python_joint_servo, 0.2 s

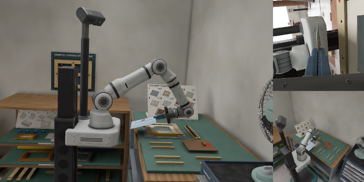R joints -15 53 93 18 106 101, 407 161 116, -96 6 -29, 29 -2 -96, 0. Torso joints 525. Base. Camera 217 -1526 567, 3 99 -16, 100 -2 5
arm.servo_j([-0.257, 0.920, 1.632, 0.319, 1.842, 1.754])
arm.gripper.move(0.000)
torso.move(0.525)
base.move(0.000, 0.000, 0.000)

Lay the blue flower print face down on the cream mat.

arm.servo_j([-0.117, 0.899, 1.679, 0.499, 1.770, 1.840])
